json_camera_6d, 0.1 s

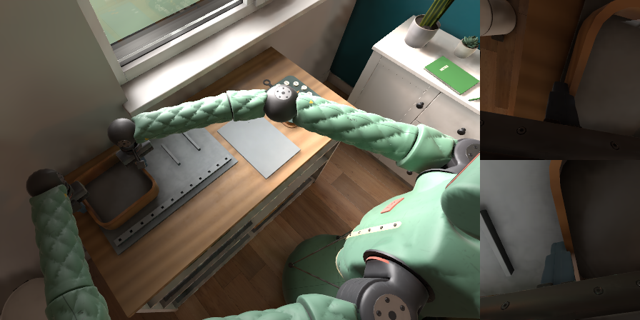R -361 15 1025, -1 47 88, -72 61 -34, 0. L -539 168 939, -2 48 88, 71 -61 35, 0. Base. Camera 968, 1 -48 -88
{"right": {"position": [-0.361, 0.015, 1.025], "rotation": [0.699, 0.633, -0.334, -0.715, 0.612, -0.337], "gripper": 0.000}, "left": {"position": [-0.539, 0.168, 0.939], "rotation": [-0.704, -0.627, 0.333, 0.710, -0.612, 0.349], "gripper": 0.000}, "base": [0.000, 0.000, 0.000]}

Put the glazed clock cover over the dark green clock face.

{"right": {"position": [-0.362, 0.015, 1.021], "rotation": [0.700, 0.632, -0.333, -0.714, 0.611, -0.341], "gripper": 0.000}, "left": {"position": [-0.537, 0.163, 0.938], "rotation": [-0.702, -0.628, 0.335, 0.712, -0.612, 0.344], "gripper": 0.000}, "base": [0.000, 0.000, 0.000]}
